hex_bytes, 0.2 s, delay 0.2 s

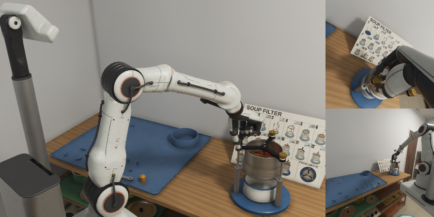R 280 765 1277, 0 100 -1, 70 1 71, 7, tips 12 45 177, 32 83 178, 9 63 99, -14 59 88, -31 58 80. Base. Camera 1036, -2 42 91, 100 4 0

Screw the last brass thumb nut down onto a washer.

800800800800800800FFF81080D7FF800800800800800800800800800800800800800800800
